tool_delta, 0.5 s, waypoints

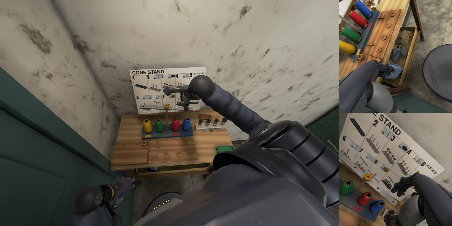R 73 456 408, 0 100 0, -8 0 100, 48, tips 15 16 125, 24 79 125, 6 79 126, -10 40 66, -21 38 59. L -199 682 56, -14 96 -24, -58 -28 -77, 96, tips 15 12 123, 21 -106 124, 4 -106 125, -13 -107 122, -28 -104 102. Base. Head -33 52. Camera 823, 0 79 61, 100 0 0

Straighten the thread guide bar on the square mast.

R475552556501499514483t500511498i499492499m500491498r499500499l500500499 L500500500 B500500500 E501500
